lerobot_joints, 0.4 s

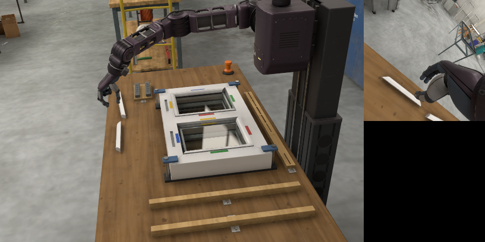R joints 86 12 -95 54 71 -63 47, 657 -35 1002, -17 0 -99, 99 1 -17, 28, tips 13 19 105, 20 59 105, 5 59 105, -8 34 56, -18 33 50. Torso joints 738. Base. Camera 509 1257 1675, -7 -85 -52, -99 11 -5
{"j1.pos": 86.3, "j2.pos": 12.1, "j3.pos": -95.4, "j4.pos": 53.6, "j5.pos": 70.9, "j6.pos": -62.9, "j7.pos": 47.2, "grip.pos": 34, "thumb_x.pos": 12.8, "thumb_y.pos": 19.1, "thumb_z.pos": 104.7, "index_x.pos": 20.2, "index_y.pos": 59.3, "index_z.pos": 105.2, "middle_x.pos": 5.4, "middle_y.pos": 59.4, "middle_z.pos": 105.0, "ring_x.pos": -8.4, "ring_y.pos": 34.0, "ring_z.pos": 55.6, "little_x.pos": -18.1, "little_y.pos": 32.6, "little_z.pos": 50.0, "t1.pos": 738.3, "forward.pos": 0.0, "left.pos": 0.0, "turn_left.pos": 0.0}

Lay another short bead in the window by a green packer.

{"j1.pos": 86.7, "j2.pos": 12.3, "j3.pos": -95.4, "j4.pos": 54.2, "j5.pos": 71.0, "j6.pos": -63.4, "j7.pos": 47.4, "grip.pos": 34, "thumb_x.pos": 12.7, "thumb_y.pos": 19.3, "thumb_z.pos": 104.7, "index_x.pos": 20.3, "index_y.pos": 59.6, "index_z.pos": 105.9, "middle_x.pos": 5.4, "middle_y.pos": 59.5, "middle_z.pos": 104.9, "ring_x.pos": -8.5, "ring_y.pos": 34.1, "ring_z.pos": 55.0, "little_x.pos": -17.9, "little_y.pos": 32.6, "little_z.pos": 50.1, "t1.pos": 698.8, "forward.pos": 0.0, "left.pos": 0.0, "turn_left.pos": 0.0}
